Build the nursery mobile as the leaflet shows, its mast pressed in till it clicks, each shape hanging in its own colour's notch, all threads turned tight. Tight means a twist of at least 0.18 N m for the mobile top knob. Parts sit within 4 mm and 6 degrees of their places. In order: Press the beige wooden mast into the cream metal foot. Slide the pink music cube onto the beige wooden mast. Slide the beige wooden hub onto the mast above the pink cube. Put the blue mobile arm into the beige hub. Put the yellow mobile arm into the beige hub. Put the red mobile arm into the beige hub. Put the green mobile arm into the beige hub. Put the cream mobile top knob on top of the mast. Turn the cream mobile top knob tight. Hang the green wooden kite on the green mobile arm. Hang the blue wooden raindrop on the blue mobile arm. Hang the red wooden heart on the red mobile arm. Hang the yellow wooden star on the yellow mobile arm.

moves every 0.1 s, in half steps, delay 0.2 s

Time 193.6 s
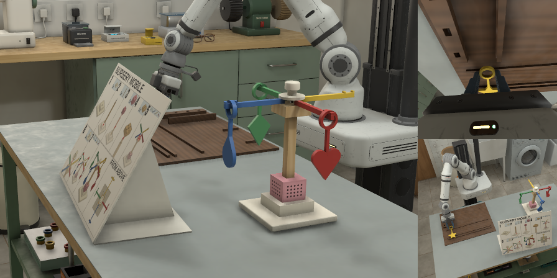C516 R460625758471594484548499412035e539499757

R529446471506464491500
R532450466508462492500
R535454463510462494500
R540458460510462494500
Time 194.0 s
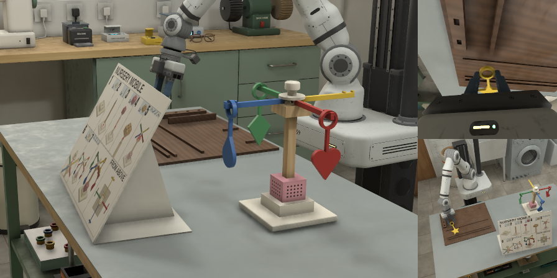C516 R464615754479596482566500425035e544495754

R542462458510464494500
R542466456510464494500
R544468456511464494500
R547468455511464494500
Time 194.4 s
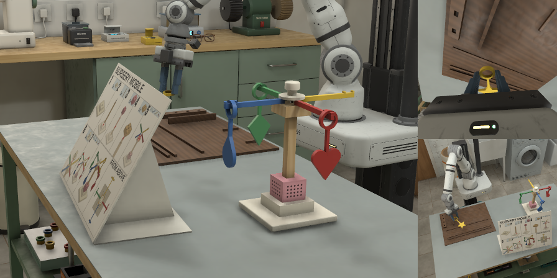C516 R473605744489598485586502449035e554490748

R547470455511464494500
R547474455513464495500
R547474453513464497500
R548476451513464497500
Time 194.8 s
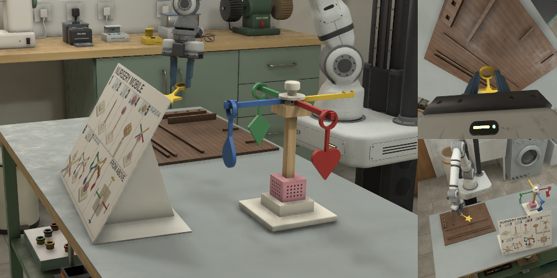C516 R483598735496600492597502474035e563486743

R549478453515466499500
R550480451515466499500
R550480451515464499500
R550480451516464501500
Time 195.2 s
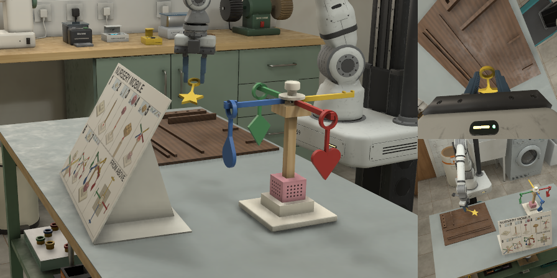C516 R492594726498600501600502497035e570484741

R550482450516466501500
R552484448516466503500
R550486448516466503500
R552488448515466505500
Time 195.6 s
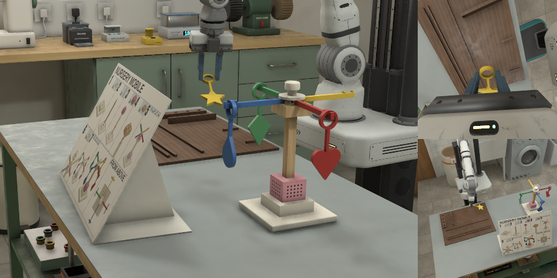C516 R503590715496599513597501524035e578482739

R553486446515466505500
R553488444515466507500
R552490442515466507500
R552490442514466509500
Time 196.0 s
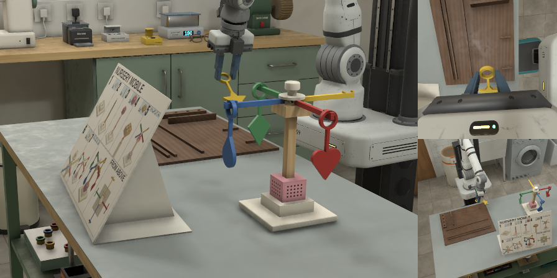C516 R514587704487596523588501548035e585482738

R554492442514468511500
R554492440514468511500
R554494438514468511500
R553494436512466513500
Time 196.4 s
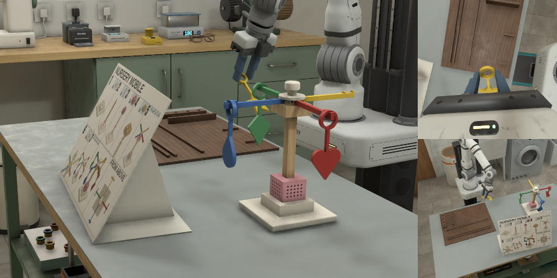C516 R527584690471591529571500571035e589481737

R553494434511466515500
R556494432511468517500
R556496430511468517500
R554496430509468516500
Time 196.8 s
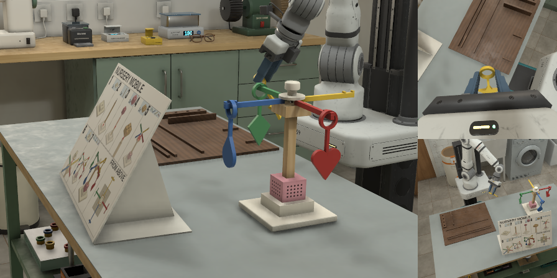C516 R538583675454584528551499586035e591482731

R555494428506468518500
R555494426506468520500
R556494424506468520500
R554494420504468519500
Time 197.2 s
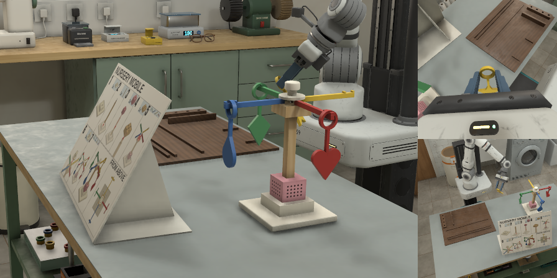C516 R548582662440577522532499595035e593483725

R554494420502468521500
R555494416501468523500
R554492413499468522500
R552490413499468522500
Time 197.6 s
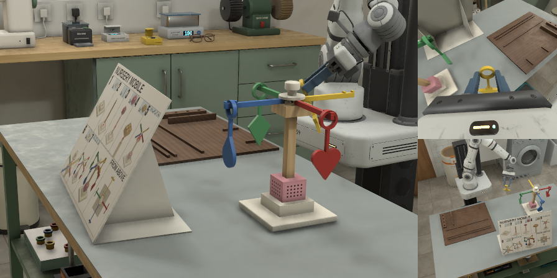C516 R562580643423564506506498600035e600487711

R552488413497468522500
R553488409495468521500
R553486407493468521500
R550484411493468521500
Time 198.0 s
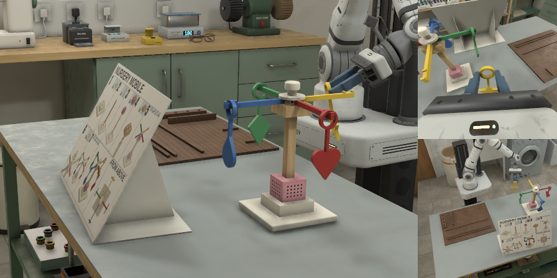C516 R573578623415550486483498599035e606492701

R545484416492470519500
R533488435493478515500
R519492459496486509500
R508496481
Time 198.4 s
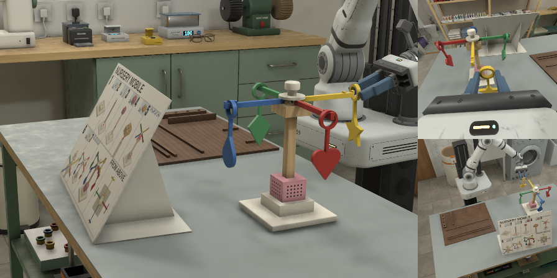C516 R582575607413538467464499593035e611496696

R503498495
hold
hold
hold
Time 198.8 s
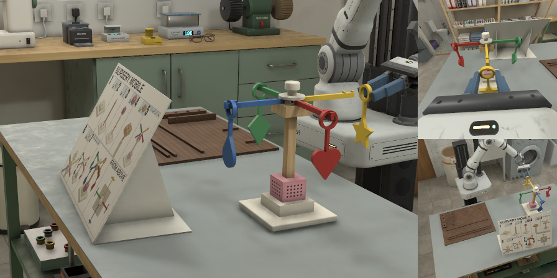C516 R585574601414533461459499591035e612497693

hold
R488500497500498500500
R477500493
R466500488500498500500
R463500484
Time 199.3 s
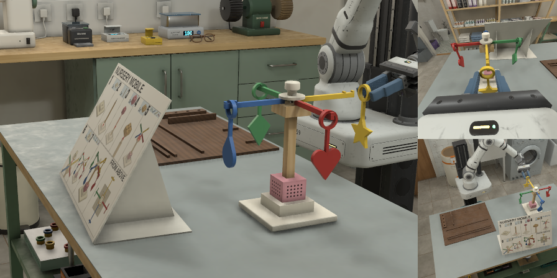C516 R583574600414533461458499591035e611497693

R467500484
R474500486
R487502493
R496506499
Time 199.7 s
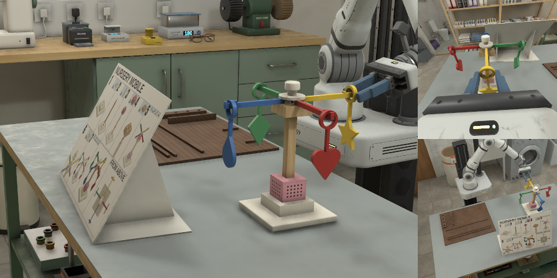C516 R576575597415534460457499590035e609497692

R500508500
R500508500
R500508500
R500508500
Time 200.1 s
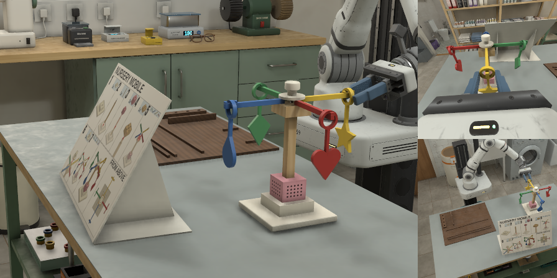C516 R575576597415534460457499590035e608498691

hold
hold
hold
R500502500500500500514
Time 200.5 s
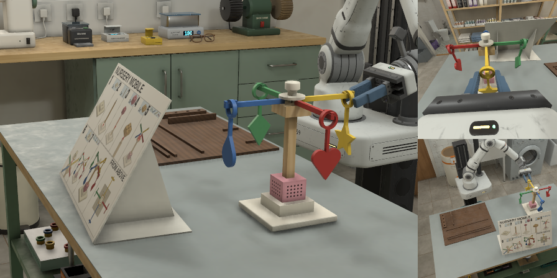C516 R575577597415533460457499590035e608498690

hold
hold
hold
hold
hold
